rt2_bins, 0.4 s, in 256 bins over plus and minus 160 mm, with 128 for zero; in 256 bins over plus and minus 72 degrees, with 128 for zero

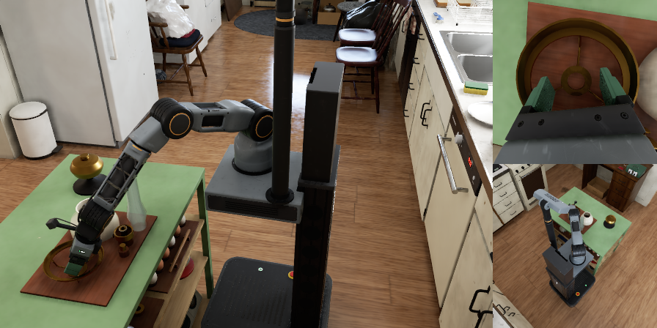R 496 473 48, 48 18 -86, 37 -93 1, 76. Base. Camera -249 1284 1017, 21 -81 -55, -97 -24 -2

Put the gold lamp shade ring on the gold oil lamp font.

0 137 131 112 128 128 128 48 128 128 128
